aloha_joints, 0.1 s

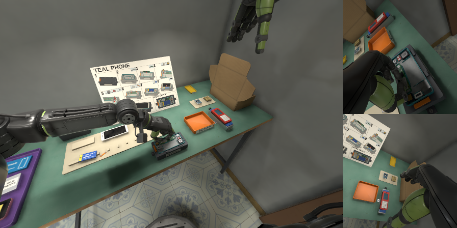R joints -13 134 53 95 -64 82 -142, 421 -256 419, 0 0 -100, 100 0 0, 96, tips 15 -12 123, 21 106 124, 4 106 125, -13 107 122, -28 104 102. L joints 91 29 -98 106 88 -44 1, 426 -35 45, 1 -3 -100, -24 97 -3, 0, tips 18 -36 107, 18 -58 108, 6 -44 74, -10 -40 66, -22 -40 59. Torso joints 365. Base. Head -10 42. Camera 104 -15 490, 73 -12 -67, -17 -99 0
[1.583, 0.506, -1.702, 1.849, 1.531, -0.767, 0.022, 0.00, 0.018, -0.036, 0.107, 0.018, -0.058, 0.108, 0.006, -0.044, 0.074, -0.010, -0.040, 0.066, -0.022, -0.040, 0.059, -0.232, 2.337, 0.925, 1.657, -1.117, 1.437, -2.473, 1.00, 0.015, -0.012, 0.123, 0.021, 0.106, 0.124, 0.004, 0.106, 0.125, -0.013, 0.107, 0.122, -0.028, 0.104, 0.102, 0.365, 0.000, 0.000, 0.000, -0.166, 0.736]

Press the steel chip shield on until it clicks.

[1.571, 0.502, -1.699, 1.835, 1.553, -0.768, -0.028, 0.02, 0.018, -0.033, 0.106, 0.018, -0.057, 0.107, 0.006, -0.044, 0.074, -0.010, -0.040, 0.066, -0.021, -0.040, 0.058, -0.232, 2.337, 0.925, 1.657, -1.117, 1.437, -2.473, 1.00, 0.015, -0.012, 0.123, 0.021, 0.106, 0.124, 0.004, 0.106, 0.125, -0.013, 0.107, 0.122, -0.028, 0.104, 0.102, 0.365, 0.000, 0.000, 0.000, -0.166, 0.736]
